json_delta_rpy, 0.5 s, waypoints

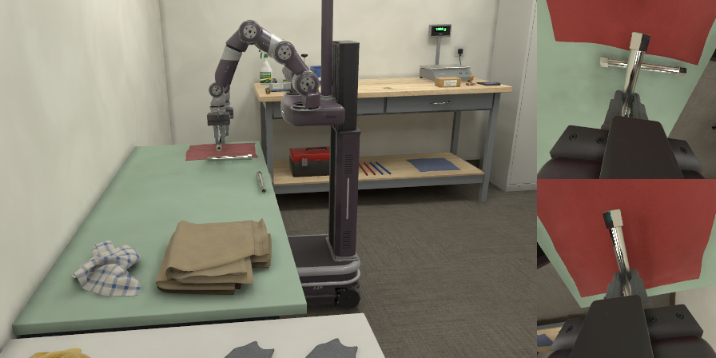R 432 -50 228, 0 0 -100, 100 1 0, 18. L 437 204 253, -1 0 -100, -100 1 1, 18. Base. Camera 301 2228 759, -3 -95 -32, -100 4 -2

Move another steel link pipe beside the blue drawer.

{"right": {"position": {"x": 4.0, "y": 48.8, "z": -17.2}, "rotation": {"roll": 0.1, "pitch": 0.0, "yaw": 0.6}, "grip": 0.10}, "left": {"position": {"x": 0.0, "y": 0.1, "z": 0.2}, "rotation": {"roll": -0.1, "pitch": 0.0, "yaw": 0.0}, "grip": 0.10}, "base": {"forward": -0.1, "left": -0.2, "turn_left": 0.0}}
